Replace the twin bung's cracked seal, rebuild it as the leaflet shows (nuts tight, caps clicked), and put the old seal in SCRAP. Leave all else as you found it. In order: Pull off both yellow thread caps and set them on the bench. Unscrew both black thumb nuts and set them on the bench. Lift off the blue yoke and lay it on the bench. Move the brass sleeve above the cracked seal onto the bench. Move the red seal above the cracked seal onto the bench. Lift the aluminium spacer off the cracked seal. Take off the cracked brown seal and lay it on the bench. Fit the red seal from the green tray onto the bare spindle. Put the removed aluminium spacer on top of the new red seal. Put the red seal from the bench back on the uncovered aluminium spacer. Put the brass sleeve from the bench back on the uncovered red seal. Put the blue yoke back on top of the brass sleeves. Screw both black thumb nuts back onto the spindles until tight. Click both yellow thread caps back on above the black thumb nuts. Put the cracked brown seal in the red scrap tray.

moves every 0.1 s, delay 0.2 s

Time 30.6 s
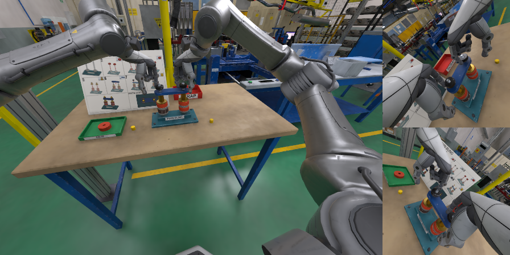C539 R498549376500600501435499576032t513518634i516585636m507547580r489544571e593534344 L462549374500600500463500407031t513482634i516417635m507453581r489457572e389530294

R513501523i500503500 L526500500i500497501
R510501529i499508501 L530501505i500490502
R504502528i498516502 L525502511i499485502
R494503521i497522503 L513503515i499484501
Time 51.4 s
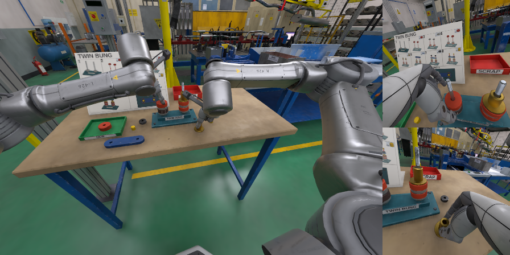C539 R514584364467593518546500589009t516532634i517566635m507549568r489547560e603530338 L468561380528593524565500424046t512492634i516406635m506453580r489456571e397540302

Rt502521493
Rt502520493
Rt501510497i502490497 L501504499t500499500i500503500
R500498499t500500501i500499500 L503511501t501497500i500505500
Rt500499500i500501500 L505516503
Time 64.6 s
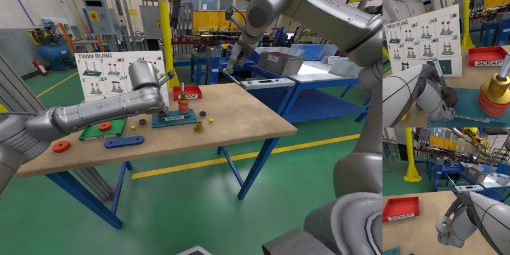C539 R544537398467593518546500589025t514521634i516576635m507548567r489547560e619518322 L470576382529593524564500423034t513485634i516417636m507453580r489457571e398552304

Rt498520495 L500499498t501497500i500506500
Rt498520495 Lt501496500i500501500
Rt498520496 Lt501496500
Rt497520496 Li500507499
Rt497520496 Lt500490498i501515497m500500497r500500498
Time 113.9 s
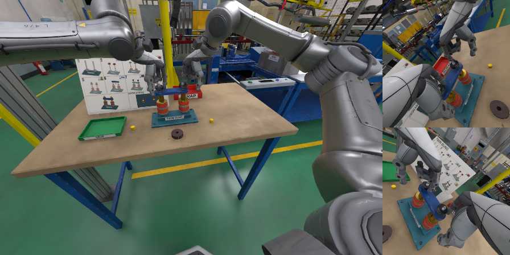C539 R506550382499600500436499576031t513518634i516583635m506547580r489544571e602523336 L472549370500600500463500407032t513482634i516415635m507453580r489457571e392508288

R473501493i500503501 L479501519i499496500
R469501496i500509501 L482500524i498491501
R474502503i500515502e478496509 L488502524i497483502
R484502510i499517501e484497506 L499503520i497479503
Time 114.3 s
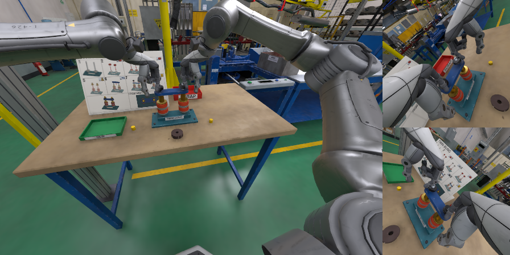C539 R501549379500600500436499577025t513518634i517571634m507547580r489544571e598523339 L465549373500600500463500407024t513482634i518430633m507453580r489457571e390510289

R499500514i499509500 L515501509i499484501
R511498515i499500500 L523497498i500499500
R511497510i500496500 L518497494i501505500
hold
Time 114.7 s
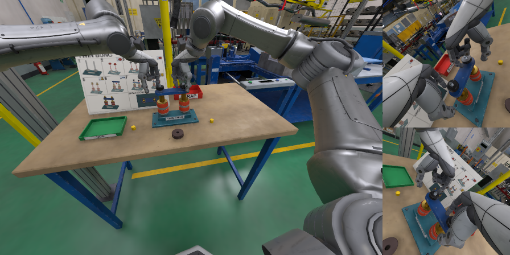C539 R495550383500600499435500576033t513518634i516589635m506547580r489544571e593522341 L466550380500600499463500407034t513482634i515410636m507453580r489457571e396511292

R499500500i500495500
Ri500495500 Li500503500
R501499498i500495500 L500499497
R513499496 L504499485i500503499
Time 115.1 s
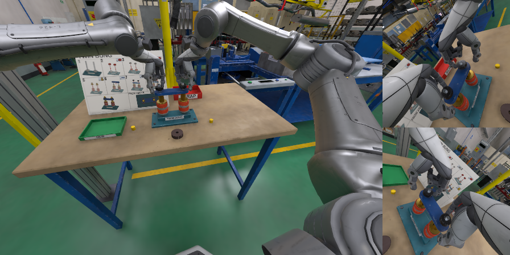C539 R497550385500600500435500576032t513518634i516586636m506547580r489544571e593522341 L469550380500600500463500407032t513482634i516414636m507453580r489457571e397511293

R528499493i500495499 L508500471i501504499e492494491
R528498489i501491499 L506499469i502509499
R517497485i502489499 L499498476i501517500
R498498486 L487499492i500512500
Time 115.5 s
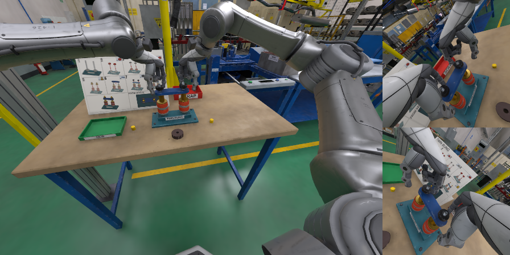C539 R503550384500600500436500576034t513518634i515590636m506547580r489544571e599523338 L471550374500600500463501407037t513482634i515404635m507453580r489457571e395510290

R483500489i500502500 L479501507i500500501
R474501493i499504501 L479501518i500497500
R469501495i500510502 L481500524i498491501
R473502503i499515502 L488501525i497483502
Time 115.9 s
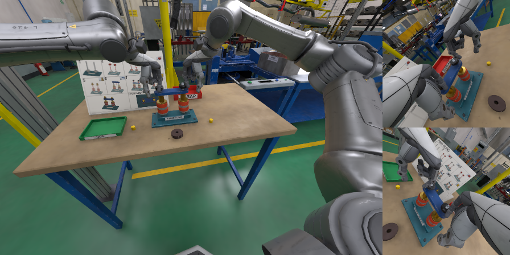C539 R504549380500600500436499577027t513518634i517575634m507547580r489544571e600522338 L467549371500600500463500407027t513482634i518425635m507453580r489457571e391510289

R483502511i499516502 L499504520i497479502
R502500512i499507500 L513502505i498484500
R517497508i500499500 L521496489i500499500
R526496504i500496500 L521495478i501505500
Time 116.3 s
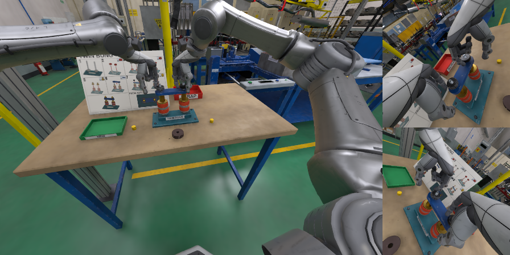C539 R494550380500600500436500576032t513518634i516586636m506547580r489544571e592522341 L463550380501600499463500407032t513482634i516415636m507453580r489457571e394512291

R529498501i500492500 L517499474e499493496
R526499496i500485500 L510500475i503516500
R516499488i501483499 L500499479i502521500
R498499486i501490499 L487499492i501516499
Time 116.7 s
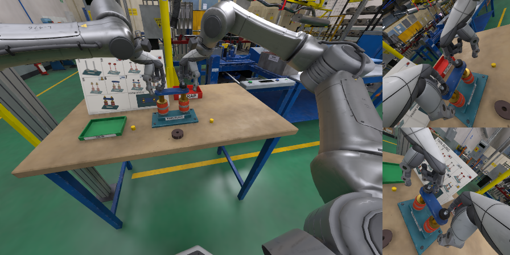C539 R504550383499600500436500576035t513518634i515591636m506547580r489544571e601523337 L472550372500600500463500407038t513482634i516403635m507453580r489457571e394509289

R482499488i500500499 L479500507i500502500
R473500493i500504500 L479501519i499496500
R469500495i500510501 L481500524i498491501
R474502503i499515503 L488502524i497483502
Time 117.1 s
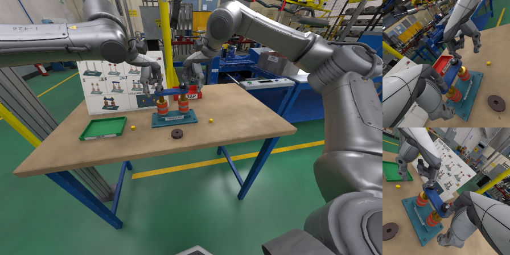C539 R504550380500600500436499577026t513518634i516574634m507547580r489544571e600523338 L467550371500600500463500407027t513482634i518425634m507453580r489457571e390510289

R484503510i499517502 L499504520i497479503
R502501511i499507501 L513502505i498484501
R517497509i500499500 L520497489i500499500
R526496505i500496500 L521496478i501505500e503493499
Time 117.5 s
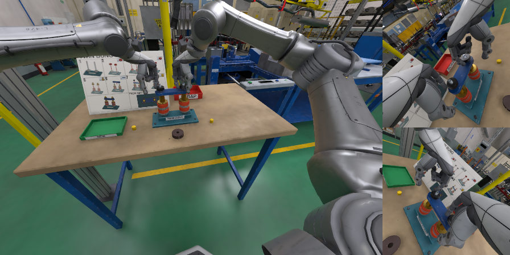C539 R494551380500600500436500576032t513518634i516586636m506547580r489544571e593523342 L463551380501600499463500407032t513482634i516415635m507453580r489457571e394513291

R529498502i500491499 L518498474e500493496
R525499495i499485499 L511499475i503516500
R516498488i501484499 L500498479i502522500
R498498486i501491499 L486498493i501516499
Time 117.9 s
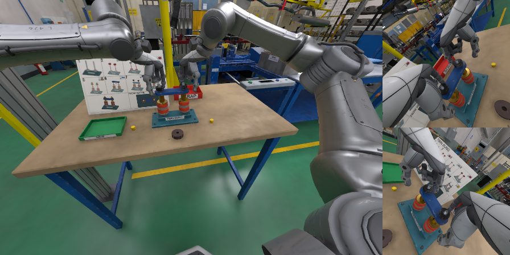C539 R503550384500600500435500576037t513518634i515595635m506547580r489544571e599524338 L471550373500600500463500407039t513482634i515400635m507453580r489457571e395509290

R482500488i500500501 L479501507i500501500
R473501493i500504501e480494509 L479502519i499496500
R469501495i500510502 L481501524i498491501
R473502503i499516502 L488502524i497483502
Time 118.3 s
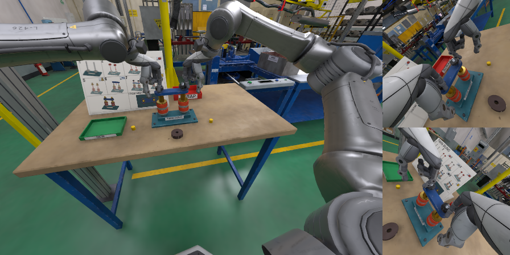C539 R502550379500600500436499577025t513518634i516572634m507547580r489544571e598522339 L466550372500600500463500407025t513482634i518428634m507453580r489457571e390511289

R484502511i499516501 L499504519i497479503
R502500512 L513501505i499484501
R517498508i500499500 L520497490i500499500
R526497504i500496500 L521496478i501505500
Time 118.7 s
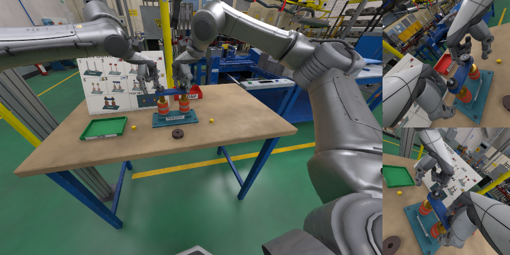C539 R494551381500600499435501576033t513518634i516587635m506547580r489544571e593522341 L464551380501600499463499407033t513482634i515413636m507453580r489457571e394512291

R530499501i500492500 L518498474e500494496
R526499496i499485500 L510499475i503516500e497494494
R516498488i501483500 L500498479i502522500
R497498486 L487498492i501517499
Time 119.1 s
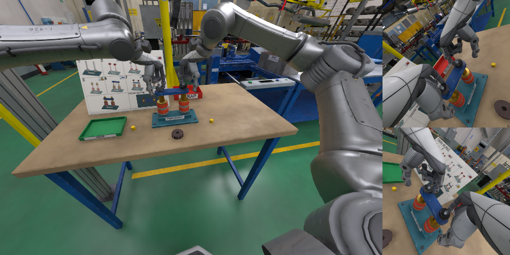C539 R503550384500600500435500576037t513518634i515595635m506547580r489544571e599523338 L471550373500600500463500407039t513482634i515400635m507453580r489457571e395510290

R482500488i501500500 L479501507i500502500
R474501493i500503500 L478502519i499496500
R469501496i500510501 L482500524i499491501
R473501503i499516502 L489501524i497483502
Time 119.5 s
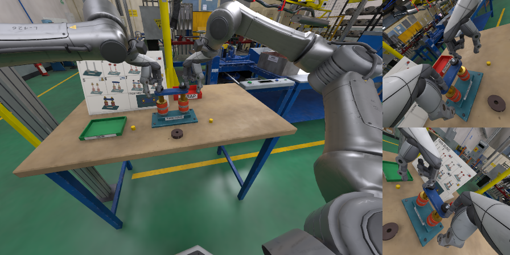C539 R504550380500600500436499577026t513518634i516575635m507547580r489544571e601523338 L467550371500600500463500407027t513482634i518425635m507453580r489457571e390510289

R483502510i499517501 L499503520i497479502
R499501514i499506500 L514502509i498483501
R511498515i500499500 L523497498i500498500
R511496510i500496500 L518496494i501504500
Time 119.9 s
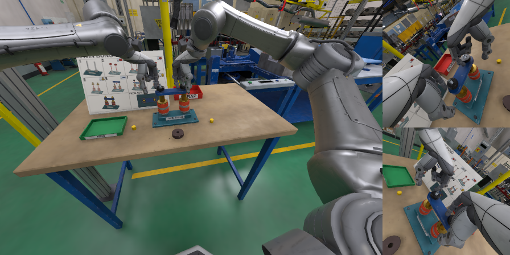C539 R494550380500600500436500576032t513518634i516586636m506547580r489544571e593522342 L463551380501600499463500407031t513482634i516415635m507453580r489457571e394512291

R504498503 Li501506500
Ri500496500 L499501499
Ri500495500 Li500503500
R501499498 L500499497i500504500
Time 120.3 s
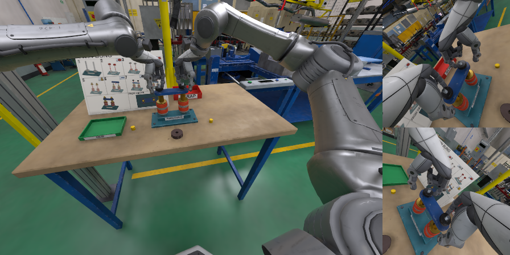C539 R497550385500600500435500576032t513518634i516586635m506547580r489544571e593523341 L469550380500600500463500407032t513482634i516414635m507453580r489457571e396512293

R513498496i500496500 L504499485e497496496
R528499493 L508499471i501504500e492493491
R529499489i500492499 L506498469i502509500
R518498485i501488499 L499498476i502518500
